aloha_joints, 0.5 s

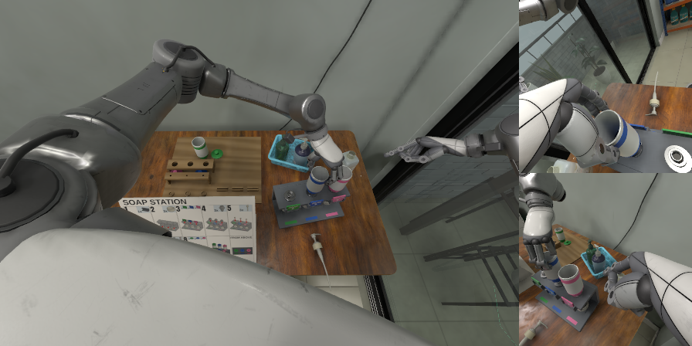R joints 35 44 -21 85 93 -84 -9, 619 -263 300, -47 33 -82, 68 73 -10, 0, tips 27 85 103, 30 114 134, 5 43 70, -11 40 63. L joints 71 35 -93 80 -57 44 109, 530 -27 252, -3 1 -100, 30 95 0, 50, tips 13 -16 134, 26 -83 135, 7 -82 135, -11 -47 60. Torso joints 913. Base. Head 22 58. Camera 121 24 847, 49 20 -85, 37 -93 0
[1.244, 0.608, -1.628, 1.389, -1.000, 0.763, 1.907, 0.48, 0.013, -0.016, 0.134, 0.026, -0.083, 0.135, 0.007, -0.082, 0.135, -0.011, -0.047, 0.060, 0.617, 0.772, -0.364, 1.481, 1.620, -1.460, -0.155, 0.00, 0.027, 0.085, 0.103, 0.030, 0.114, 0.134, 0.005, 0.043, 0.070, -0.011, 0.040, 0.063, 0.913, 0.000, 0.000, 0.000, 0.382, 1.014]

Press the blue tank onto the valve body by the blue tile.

[1.226, 0.601, -1.631, 1.380, -1.012, 0.740, 1.890, 0.33, 0.014, -0.043, 0.128, 0.024, -0.069, 0.133, 0.007, -0.070, 0.132, -0.011, -0.047, 0.060, 0.618, 0.771, -0.364, 1.481, 1.620, -1.460, -0.155, 0.00, 0.027, 0.086, 0.102, 0.031, 0.118, 0.132, 0.006, 0.043, 0.070, -0.011, 0.040, 0.064, 0.913, 0.000, 0.000, 0.000, 0.381, 1.014]
